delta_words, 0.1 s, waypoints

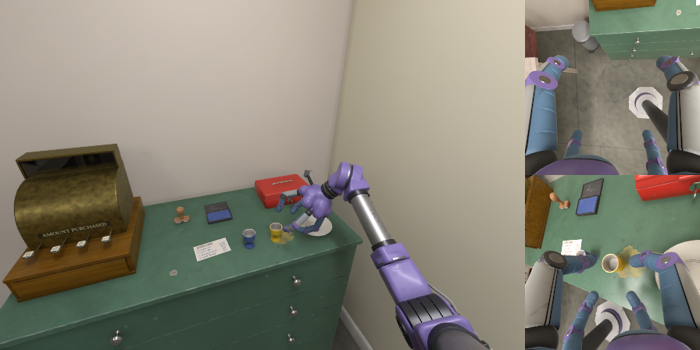R 105 545 704, -60 77 22, 72 64 -27, 89, tips 0 -55 179, 54 0 179, 0 54 179, -54 0 179. L -457 282 90, -20 95 24, 47 -12 88, 195, tips 0 110 179, 110 0 179, 0 -110 179, -110 0 179. Camera 659, 0 46 89, 100 0 0

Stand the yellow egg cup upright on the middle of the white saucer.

R right 1 tipaway 1 open 1t500500500i500500500m500500500r500500500 L right 0 tipaway 0
